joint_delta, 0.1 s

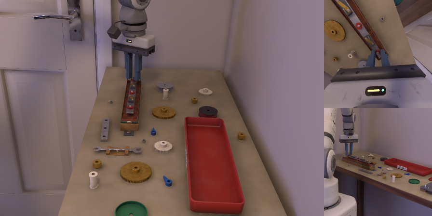R joints -24 30 99 1 51 156, 554 226 58, 0 1 -100, -75 66 0, 16. Torso joints 435. Base. Camera 367 -687 444, 26 85 -47, 96 -27 5

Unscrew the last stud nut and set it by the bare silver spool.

R500500500500500500486
